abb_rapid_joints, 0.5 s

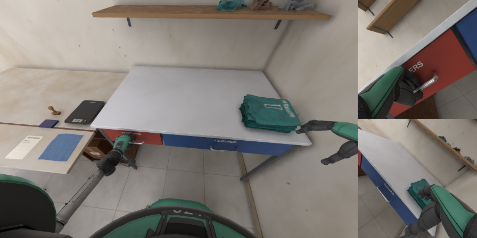R joints 94 125 -99 131 103 -38 -22, 335 -401 1004, 15 11 -98, 93 33 18, 88, tips 15 -5 125, 21 99 125, 4 98 125, -13 99 122, -28 99 105. L joints -19 27 -3 94 138 5 -110, 441 325 715, 51 -1 -86, -86 -2 -51, 7, tips 15 -34 125, 21 -58 125, 4 -55 124, -13 -60 121, -28 -61 109. Torso joints 302. Base. Head 6 46. Camera 109 8 1353, 64 7 -76, 10 -99 -1
T_ROB_R: MoveAbsJ [93.9,124.7,-99.1,130.9,103.0,-38.4,-22.3], vmax, fine, tool0;
T_ROB_R: g_MoveTo 88.3;
T_ROB_R: Set_thumb [14.7,-4.8,124.8];
T_ROB_R: Set_index [20.8,98.5,125.4];
T_ROB_R: Set_middle [4.1,98.4,125.3];
T_ROB_R: Set_ring [-12.6,98.8,121.5];
T_ROB_R: Set_little [-27.5,98.6,105.3];
T_ROB_L: MoveAbsJ [-19.0,27.1,-3.0,93.9,138.3,4.7,-110.2], vmax, fine, tool0;
T_ROB_L: g_MoveTo 7.4;
T_ROB_L: Set_thumb [14.6,-34.3,124.6];
T_ROB_L: Set_index [20.9,-58.3,125.2];
T_ROB_L: Set_middle [4.0,-55.1,124.1];
T_ROB_L: Set_ring [-12.5,-59.6,121.3];
T_ROB_L: Set_little [-28.1,-60.9,109.2];
Set_torso [301.6];
Set_base [0.0,0.0,0.0];
Set_head [5.8,45.8];

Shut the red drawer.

T_ROB_R: g_MoveTo 88.0;
T_ROB_R: Set_thumb [14.8,-4.7,124.8];
T_ROB_R: Set_index [20.8,98.7,125.4];
T_ROB_R: Set_middle [4.1,98.6,125.3];
T_ROB_R: Set_ring [-12.6,99.2,121.5];
T_ROB_R: Set_little [-27.5,98.8,105.3];
T_ROB_L: MoveAbsJ [-20.9,27.2,-2.2,95.6,137.9,4.8,-109.8], vmax, fine, tool0;
T_ROB_L: g_MoveTo 23.3;
T_ROB_L: Set_thumb [15.0,-27.9,124.6];
T_ROB_L: Set_index [21.0,-65.5,125.5];
T_ROB_L: Set_middle [4.0,-72.0,125.8];
T_ROB_L: Set_ring [-12.5,-66.6,121.3];
T_ROB_L: Set_little [-27.7,-68.4,109.2];
Set_base [-0.3,0.0,0.0];
